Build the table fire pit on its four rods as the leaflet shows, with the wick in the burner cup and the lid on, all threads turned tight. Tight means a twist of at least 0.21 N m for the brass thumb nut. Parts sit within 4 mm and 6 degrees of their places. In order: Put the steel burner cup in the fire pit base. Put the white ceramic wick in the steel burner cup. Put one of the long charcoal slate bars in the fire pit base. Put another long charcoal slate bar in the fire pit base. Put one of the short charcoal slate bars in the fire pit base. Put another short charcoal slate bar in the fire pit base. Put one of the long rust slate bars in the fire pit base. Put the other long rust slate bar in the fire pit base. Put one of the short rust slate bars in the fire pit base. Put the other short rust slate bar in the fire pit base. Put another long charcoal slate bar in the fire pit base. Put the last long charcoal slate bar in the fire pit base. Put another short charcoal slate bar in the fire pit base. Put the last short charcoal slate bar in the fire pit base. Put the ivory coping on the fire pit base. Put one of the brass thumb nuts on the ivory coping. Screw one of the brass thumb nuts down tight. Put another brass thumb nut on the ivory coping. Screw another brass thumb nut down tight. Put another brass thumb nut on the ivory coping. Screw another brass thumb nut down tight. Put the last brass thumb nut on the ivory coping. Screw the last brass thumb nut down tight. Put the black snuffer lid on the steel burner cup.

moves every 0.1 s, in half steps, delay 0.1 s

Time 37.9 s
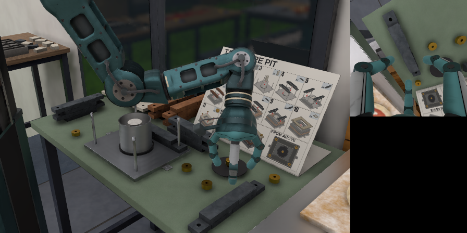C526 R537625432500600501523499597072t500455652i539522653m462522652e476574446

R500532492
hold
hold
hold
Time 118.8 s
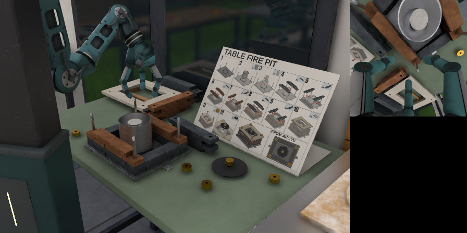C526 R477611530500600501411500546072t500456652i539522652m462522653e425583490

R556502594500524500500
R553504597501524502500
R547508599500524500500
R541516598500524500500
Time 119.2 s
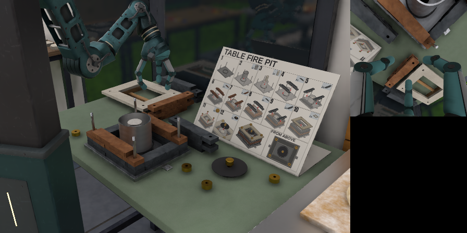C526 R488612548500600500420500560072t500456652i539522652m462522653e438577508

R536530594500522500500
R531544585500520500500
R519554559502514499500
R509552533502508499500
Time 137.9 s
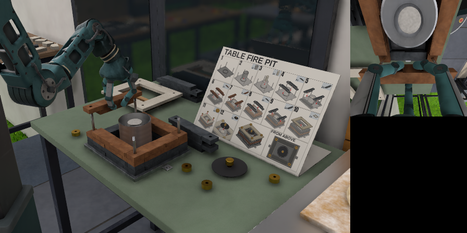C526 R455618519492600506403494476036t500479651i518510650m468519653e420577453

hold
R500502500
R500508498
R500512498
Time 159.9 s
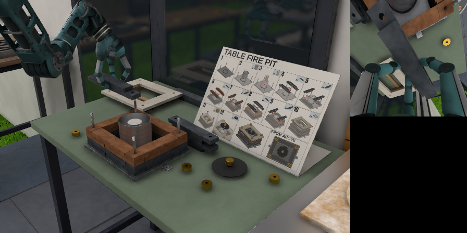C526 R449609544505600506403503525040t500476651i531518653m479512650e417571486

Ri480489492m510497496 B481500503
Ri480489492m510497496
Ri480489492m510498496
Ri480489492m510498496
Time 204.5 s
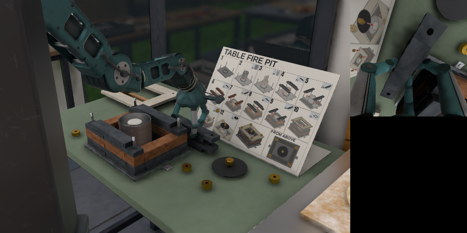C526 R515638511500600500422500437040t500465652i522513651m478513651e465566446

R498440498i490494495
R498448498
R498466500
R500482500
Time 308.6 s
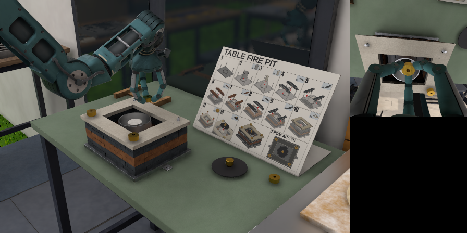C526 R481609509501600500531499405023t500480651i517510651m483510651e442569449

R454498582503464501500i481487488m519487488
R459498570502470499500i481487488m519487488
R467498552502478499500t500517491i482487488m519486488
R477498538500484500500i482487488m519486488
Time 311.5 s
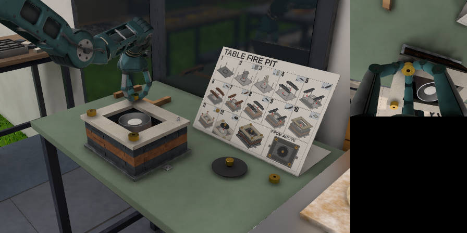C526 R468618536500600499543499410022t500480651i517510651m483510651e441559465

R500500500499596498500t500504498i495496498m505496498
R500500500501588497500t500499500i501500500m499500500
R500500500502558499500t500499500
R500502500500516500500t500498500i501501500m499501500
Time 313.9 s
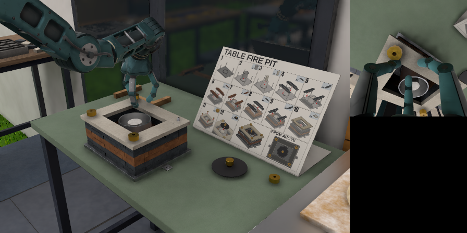C526 R471618526500600500573500431044t500471652i527516652m473515653e445559462

R530500550t500498500
R554498537t500499500
R556500506
R545500473t500506498
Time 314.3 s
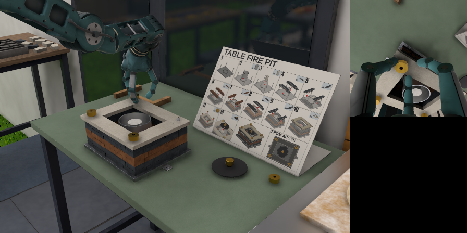C526 R473618535499600499573500432049t500463654i527516652m473515653e449547471

R516502450t500507498
R480500443
R452500458t500503499
R440500487
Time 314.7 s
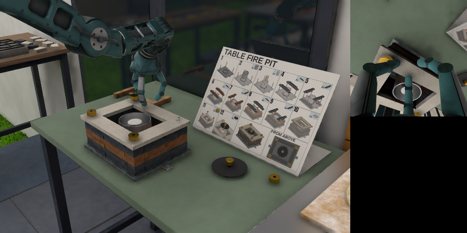C526 R478618528500600500573500431044t500472651i527516652m473515653e450554465

R458500523t500498501
R488504550t500497501
R520502553
R545498541t500497501
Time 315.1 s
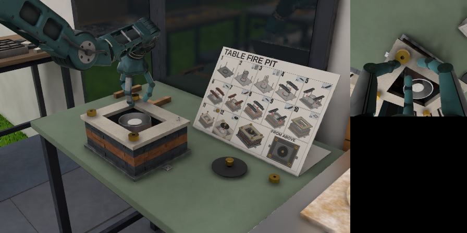C526 R469618529499600499573500432044t500471652i527516652m473515653e445557465

R556502520
R551502488t500505499
R533500459t500506499
R498500446t500505499
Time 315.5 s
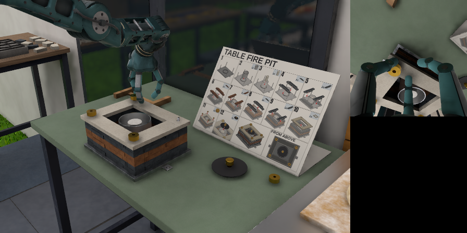C526 R478618535499600499573500432047t500466653i527516652m473515653e452544471

R466498446
R443500472
R443502504
R473502538t500497501
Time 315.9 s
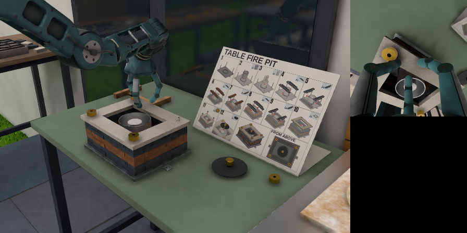C526 R474618525500600500573500431044t500472652i527516652m473515653e446559462

R504504553
R533500548
R555500534t500500499
R555500504t500504499
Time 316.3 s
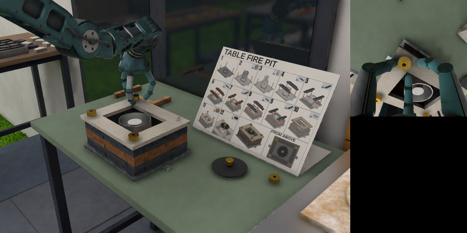C526 R471618533499600499573500432048t500465654i527516652m473515653e447551469

R542498473t500506499
R514500451t500505499
R481500444t500504499
R455500456t500503499
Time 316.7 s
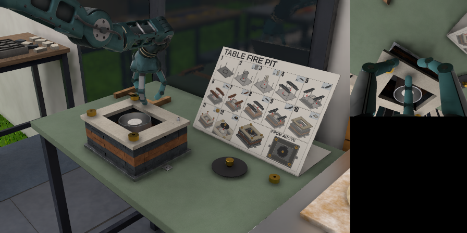C526 R480618531500600500573500431046t500468653i527516652m473515653e452549468

R443502483
R456502520t500498501
R485502547t500497501
R513502557
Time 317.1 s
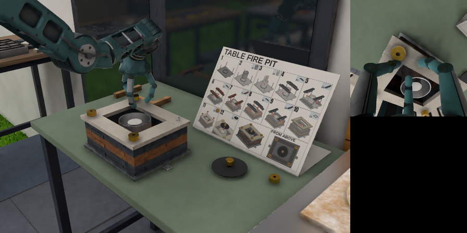C526 R470618527500600500573500431044t500471652i527516652m473515653e444559462

R531500553t500496501
R537500539
R510500518t500503499
R472500499502500499500
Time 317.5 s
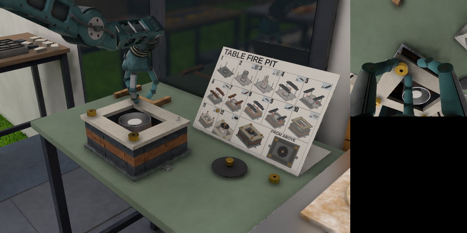C526 R473619537500600499573500432047t500467653i527516652m473515653e450544473

R456500490
R471498493
hold
hold
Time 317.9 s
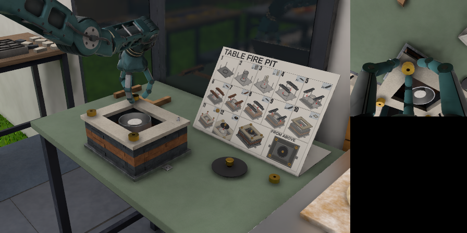C526 R468618536500600500573500432046t500469652i527516652m473515653e445552470

hold
hold
R499498498
R496496497
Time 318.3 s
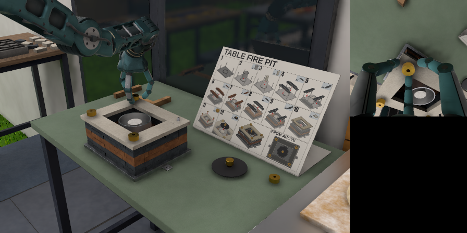C526 R468619536500600500573500432046t500469652i527516652m473515653e445552470

hold
hold
hold
R533500498
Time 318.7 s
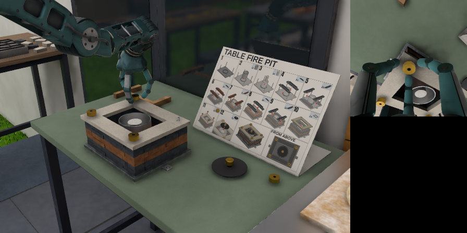C526 R468618536500600500573500432046t500469652i527516652m473515653e445552469

R563500495
R565498481
R542500461
R509502450
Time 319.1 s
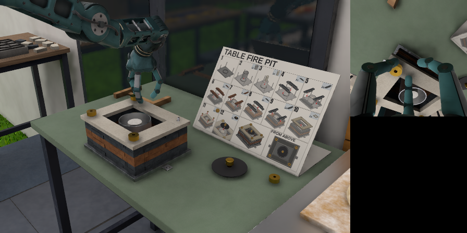C526 R477618535500600500573500432047t500466653i527516652m473515653e452544472

R475500445t500503500
R449502462
R440502490
R459500525t500498500
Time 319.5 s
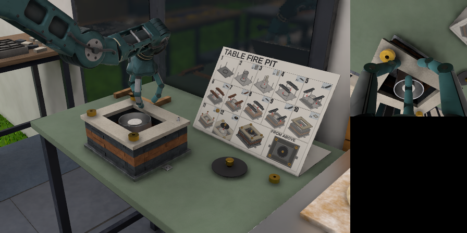C526 R475619525500600500573500431044t500471652i527516652m473515653e447558462

R488502550
R520502553
R545500541t500498501
R556502520
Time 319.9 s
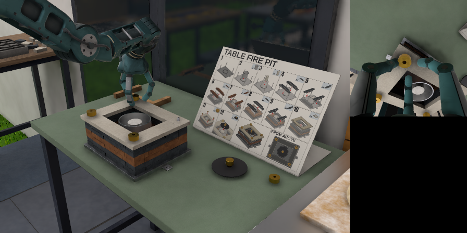C526 R470619532499600499574500432048t500465653i527516652m473515653e446553467

R548500488t500506499
R531498460
R498500446t500505499
R467500447
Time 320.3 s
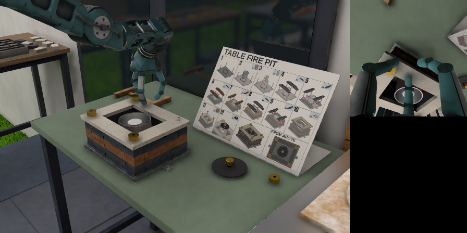C526 R479619532500600500573500432047t500467653i527516652m473515653e452547469

R445502471t500502499
R445502503t500498500
R471500534t500497500
R499504553t500497501
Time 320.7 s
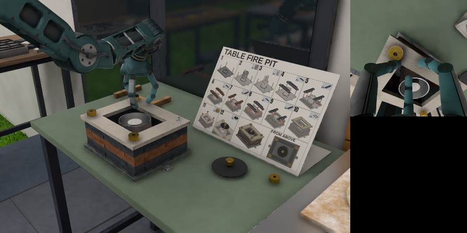C526 R471618526500600500573500432044t500472652i527516652m473515653e444560462

R523500554
R539498547t500499501
R524502528
R491500509t500503499
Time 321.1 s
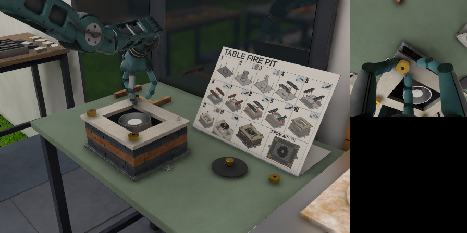C526 R472619536500600499573500432048t500466653i527516652m473515653e449547471

R460500494
R463498491
hold
hold
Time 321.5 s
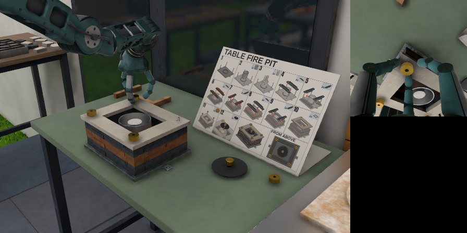C526 R468619536500600500573500432046t500469652i527516652m473515653e445552470

hold
hold
hold
R510498497
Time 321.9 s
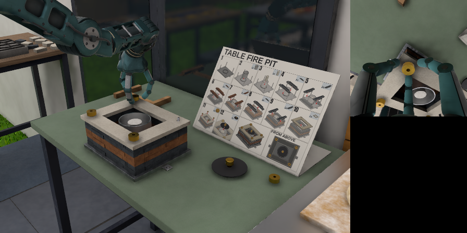C526 R468619536500600500573500432046t500469652i527516652m473515653e445552470

R522498499
R530500502
R533502502
R533502502
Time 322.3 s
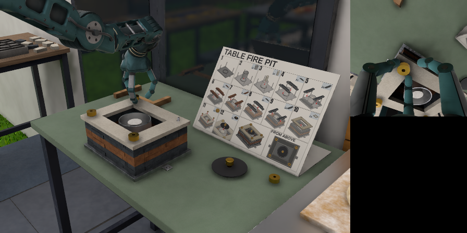C526 R472619536500600500573500432046t500469652i527516652m473515653e448548471

R530500500e536420528
R525498491e522466506
R518498479
R511502471
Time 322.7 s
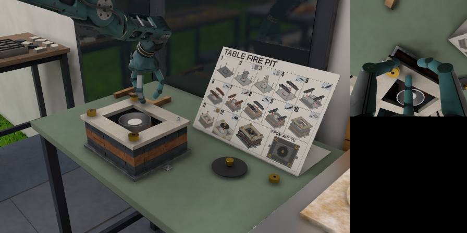C526 R478619536500600500573500432046t500469652i527516652m473515653e454536475

R510500467
R493500463
R471502459
R453502464
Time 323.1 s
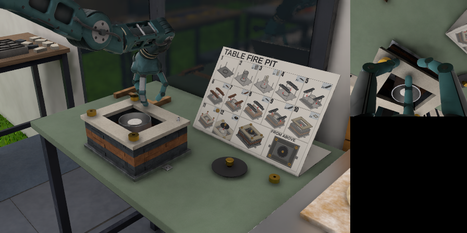C526 R480619529500600500573500432045t500469652i527516652m473515653e452550467

R440502485
R448500517t500497501
R479500550t500499500
R511502562
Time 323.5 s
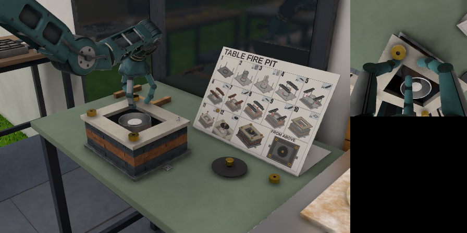C526 R470619526500600500573500432046t500469652i527516652m473515653e444560461

R530500552
R538500536t500501500m501499500
R516500516500496500500t500501500i496497501m506496500
R477498499500490500500i491495501m511494500
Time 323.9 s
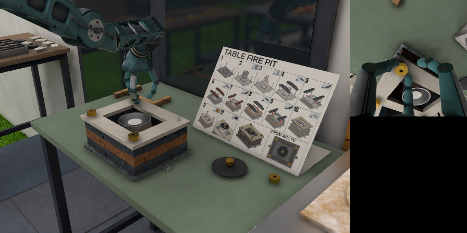C526 R472619536500600499573499432047t500467653i527516652m473515653e450545472

R454500491502484499500i490494500m511494499
R468500492502484499500i493496500m506497500
R488500500500488500500i495497500m501500500
Rt500506498i493496497m508496496
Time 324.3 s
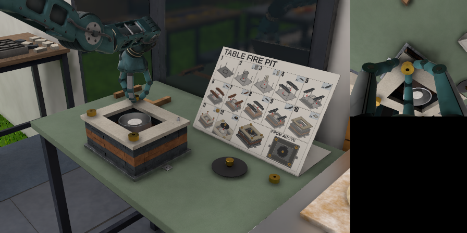C526 R468619536500600500579500439033t500467653i518511653m483510653e446549471

R501502502500514500500t500517494i480489488m521488488
R501500502500552500500t500527488i469482477m532481476
R496498502500588500500t500526487i466480472m536479470
R496498502502608499500t500523488
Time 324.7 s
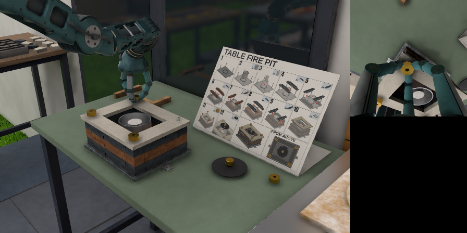C526 R469619536500600499571499429022t500477650i515508651m485509652e445553469

R497496504502614499500
R497496504502616499500
R498496505502608499500
R501496506504568498500
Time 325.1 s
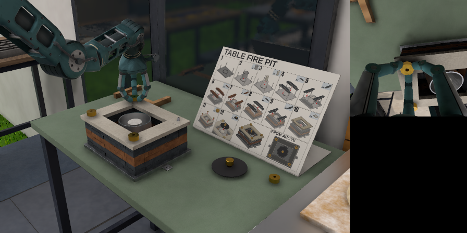C526 R468620535499600498511499401021t500477650i514508651m485509652e436564462

hold
R503496505501506497500
hold
hold
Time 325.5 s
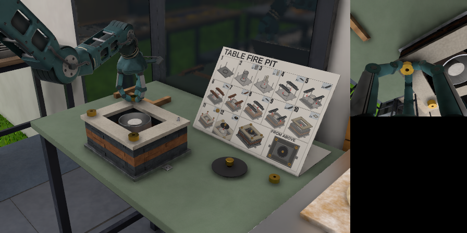C526 R468620535499600499472499404021t500477650i514508651m485509651e433566461

Rt500516492i476486483m526485482
Rt500505498i492496496m508495496
Rt500499500i501500500m499500500
R503496505t500499500
